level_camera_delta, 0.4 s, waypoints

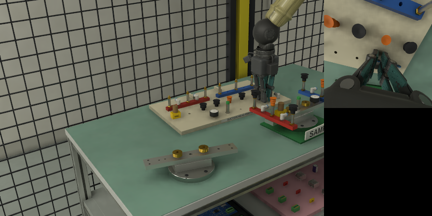R 329 537 1257, 1 100 0, 90 0 44, 10. Base. Camera 570, -3 41 91, 100 7 0

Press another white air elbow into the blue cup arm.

R490457508500500500490
